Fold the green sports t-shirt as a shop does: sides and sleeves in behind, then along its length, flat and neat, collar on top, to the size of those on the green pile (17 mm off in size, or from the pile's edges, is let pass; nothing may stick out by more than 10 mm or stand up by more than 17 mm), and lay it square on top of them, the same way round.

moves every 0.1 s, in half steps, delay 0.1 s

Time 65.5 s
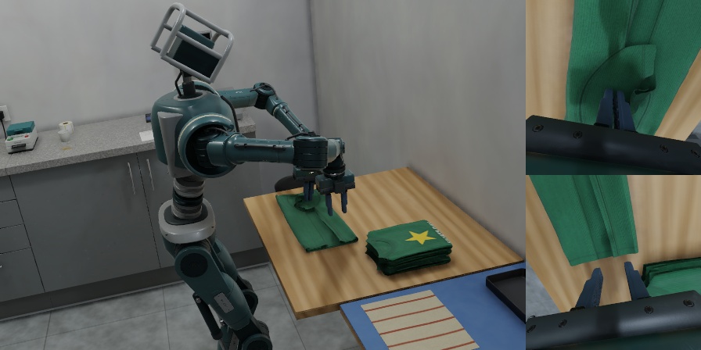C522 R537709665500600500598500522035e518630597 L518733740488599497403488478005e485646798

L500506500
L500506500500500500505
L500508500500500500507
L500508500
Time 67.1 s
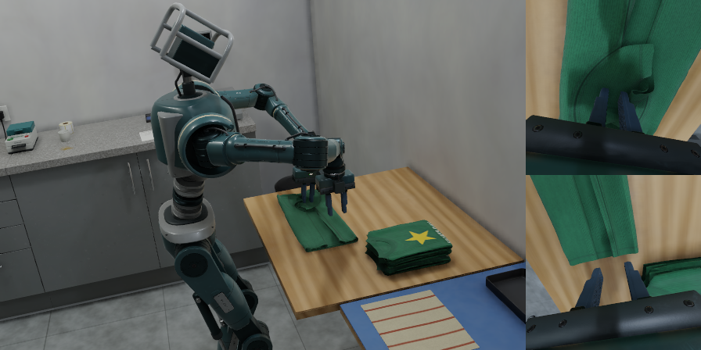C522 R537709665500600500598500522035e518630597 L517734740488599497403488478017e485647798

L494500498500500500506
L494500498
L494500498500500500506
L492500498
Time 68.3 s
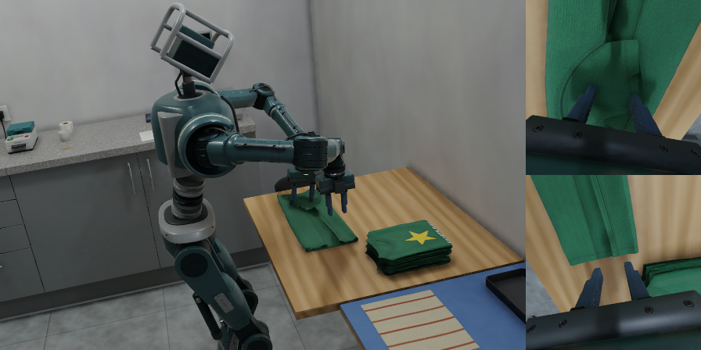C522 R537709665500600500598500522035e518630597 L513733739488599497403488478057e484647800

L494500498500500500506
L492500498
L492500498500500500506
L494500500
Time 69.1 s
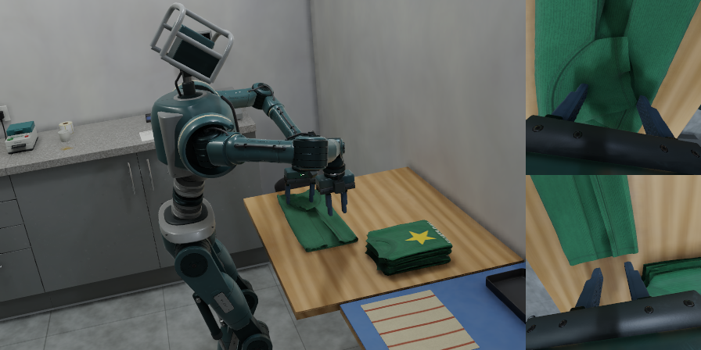C522 R537709665500600500598500522035e518630597 L510733738488599497403488478077e483647800

hold
hold
R500500500500502500500 L500496500
R502500502500504500500 L500492500500500500497
R504500502500508500500 L500486500500500500496
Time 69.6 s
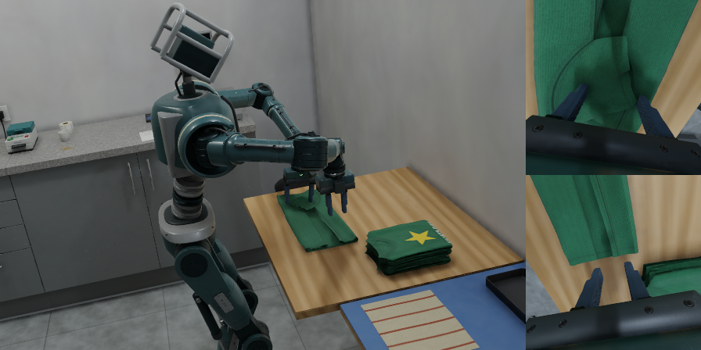C522 R537709665500600500598500522035e518630597 L510733738488599497403488478077e483647801

R504500504500512500500 L500480500502500498500
R506500504500516502500 L500476500
R508500506500520502500 L502474500500500498500
R508500508500522500500 L502476500500500498500
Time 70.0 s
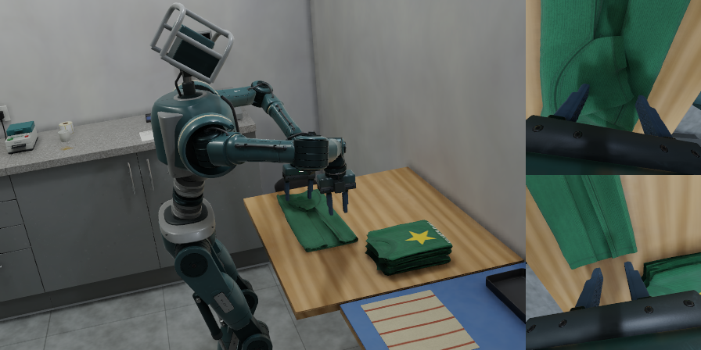C522 R538709666499600500599501513035e518630598 L509729738489599498403489478073e483645801

R510500507500524500500 L500478500502500498497
R512500507498528502500 L500478496502496498500
R512500507498530502500 L499480490500494498497e504484498
R512500507500532500500 L499480484502490498500
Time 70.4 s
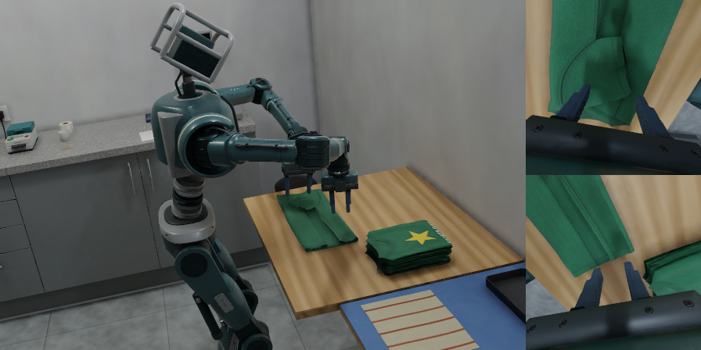C522 R541709667498600500600502494035e519630600 L510723738491600498403491477070e482642802

R512500507500534500500 L499480478502486496496
R513500509498534502500 L499478472502482496500
R515500511498534502500 L498478468502478498497
R515500509500536500500 L500480464502474498500
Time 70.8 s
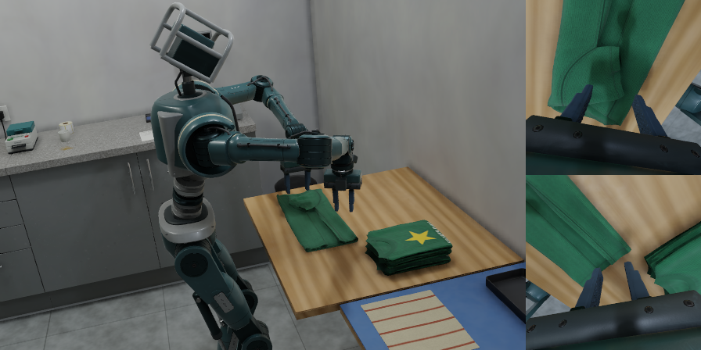C522 R543709669497600499595502469035e521631603 L509719733494600499406494467063e484639800

R515500509500538500500 L500480458502472496496
R515500509498538502500 L500482456502472496500
R515500509498536502500e507496516 L500484456502472496497
R515500509498536500500e507492518 L502486456502470498500
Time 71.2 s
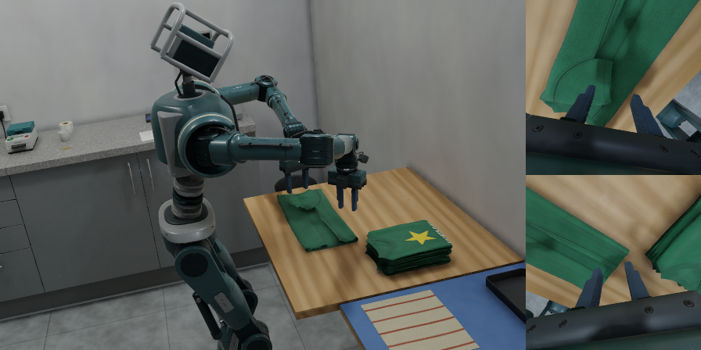C522 R547709671496600499583503444035e522631606 L509714725497600499414497448056e489639794

R515500509498536500500 L504488456502470498497e524494463
R513500509498534502500 L504492460500472496500
R512500507498532502503 L506494460500474496500
R510500507498530500500 L508498460500474498500
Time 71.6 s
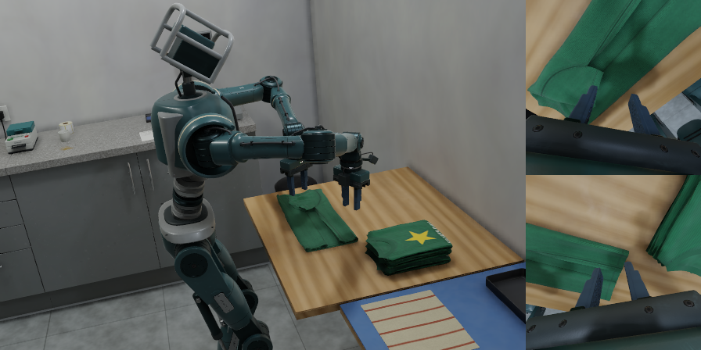C522 R550709674494600499562503422035e524631610 L510712714499600500430499429050e495638785

R510500507498528500500 L508500460500474498496
R510500505498526500500 L510502459500472498500
R508500506498524500500 L512504455500470498500
R506500504498522500500 L511504451500468496500
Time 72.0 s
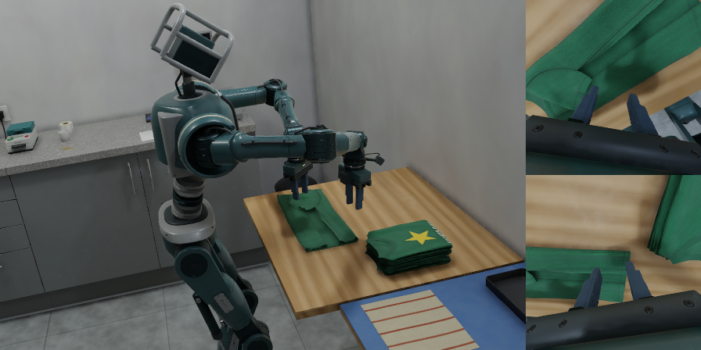C522 R552709675494600499546502411038e525631612 L511712706501600500444500417046e498640779

R504500504498518500500 L511504449500468496497
R504500502500514500500 L511504447500468498500
R502500502500512500500 L513504447500468498500e513502445
R502502502500508500500 L513504447500468496500
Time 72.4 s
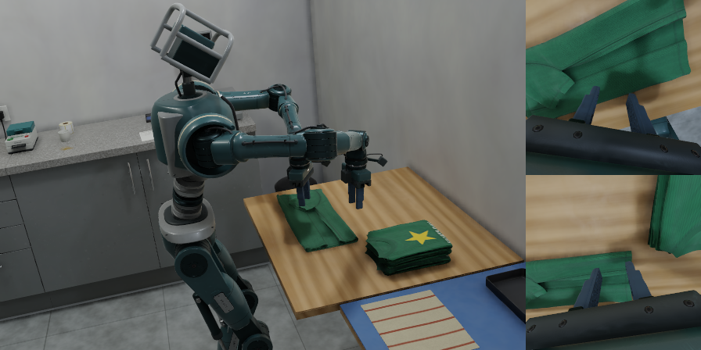C522 R553709676493600498533501406038e525631613 L514713695502600500465501406043e501642768

R500502500500506500500 L511504449498468496497
R500504500500506500500 L511506451498468496500
R500506500500506500500 L511506451500470498500
R500508500500504500500 L512504453498472498500
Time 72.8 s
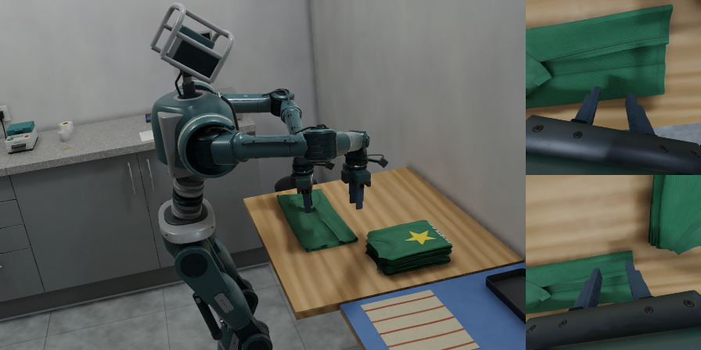C522 R553710676493600499527501404038e525631613 L517714684505600501490501401040e503644757

R500508500498504500500 L510504457498474496500
R500508500498504500500 L508504462498476496500
R498508500500504500500 L508504466498480498497
R500508500 L508504472500482498500
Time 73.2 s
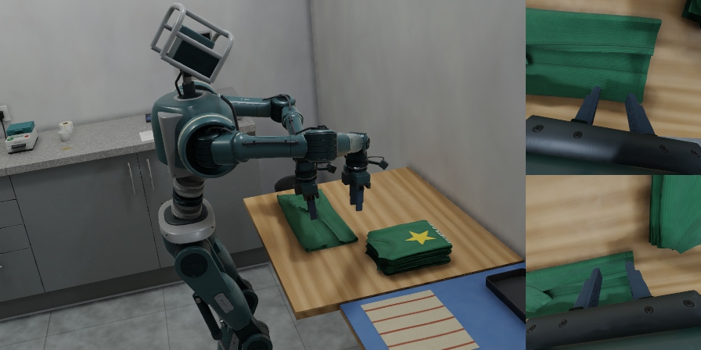C522 R553711676493600498524500403038e525632614 L519715674506600501510500401040e503646747

R500508500500502500500 L505502478500486498500
L503502484500490500500
R500502500 L503502490500494500500
hold
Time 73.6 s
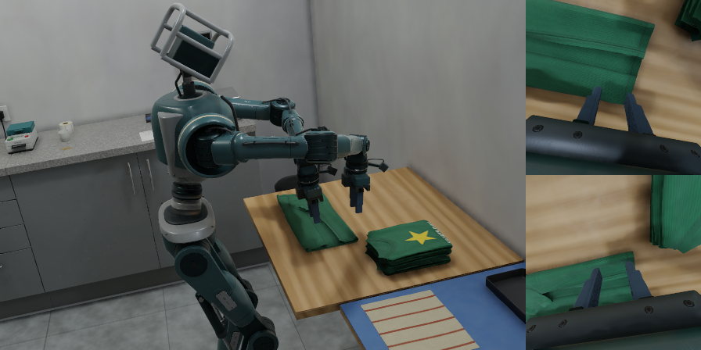C522 R553713676493600498522500403038e525633614 L520715669506600502522500402037e502647741

hold
hold
B496498500
B487493500
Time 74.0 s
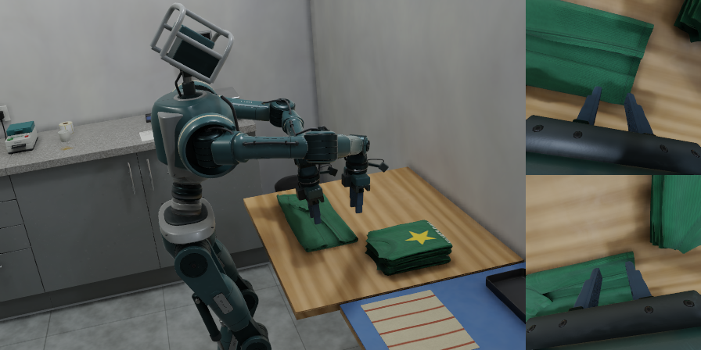C522 R553713676493600498522500403038e525633613 L520715668507600501522500402037e502647740

B478487500
B476486500
B484491499
hold
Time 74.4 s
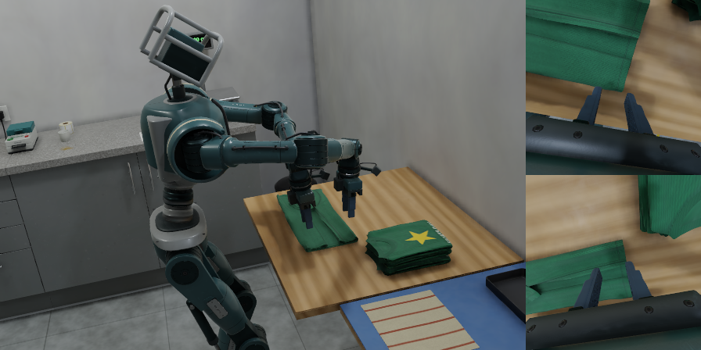C522 R545713669493600499522500403038e519633608 L512715661507600502522500402037e496647735

hold
hold
hold
hold
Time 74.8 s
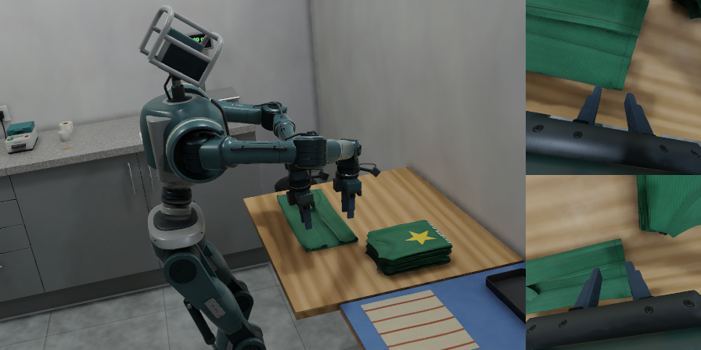C522 R546713669493600498522500402038e518633607 L513715661507600501522500402037e495647734

hold
R500504500 L500504500
R500510500 L500508500
R500518500 L500516500
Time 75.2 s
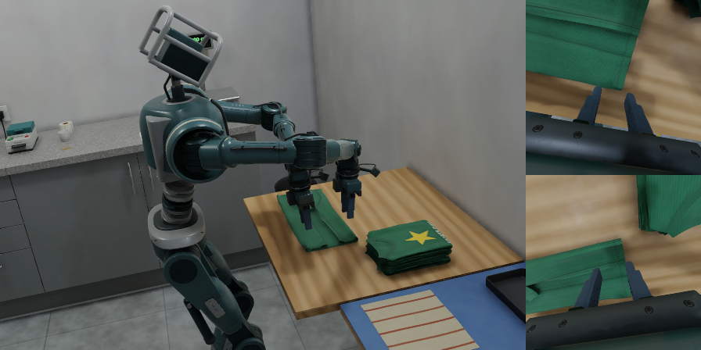C522 R546713669493600498522500402038e518633607 L512716661507600501522500402037e495647734

R500524502 L502522500
R500530502 L502526500
R500534502500500498500 L502530500500500502500
R500536502 L502532500
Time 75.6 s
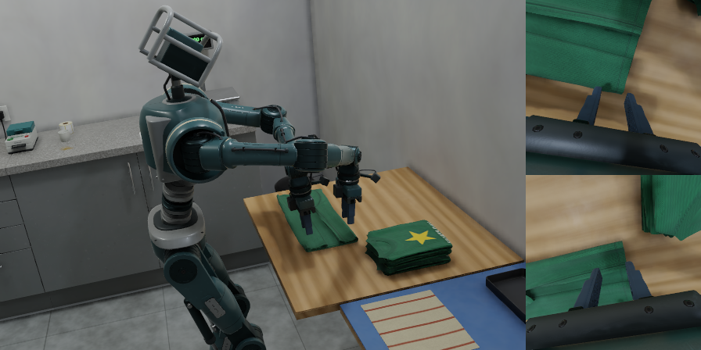C522 R546719669493600498522500402038e518636608 L513721661506600501522500402037e494650733

R500538502 L500532500
R502538504 L500532500
R500536502502500498500 L502532500498500500500
R500532502 L500528500
